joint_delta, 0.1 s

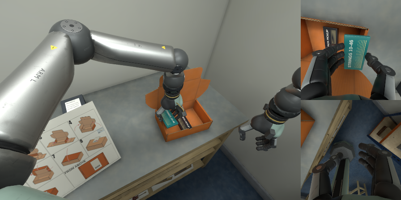R joints 98 53 -105 104 -82 4 -120, 504 -309 144, -3 0 -100, -17 -99 0, 40, tips 0 -30 145, 23 28 146, 0 28 146, -23 28 146. L joints 100 12 -112 86 -68 9 110, 562 27 126, 4 -3 -100, -58 81 -5, 51, tips 0 46 144, 23 -24 146, 0 -23 147, -23 -23 147. Torso joints 809. Base. Camera 134 17 685, 66 16 -73, 24 -97 0

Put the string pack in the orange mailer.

R500500500500500500500501i500500500m500500500r500500500 L483392485332486562432486t500472495i500515496m500515496r500515496
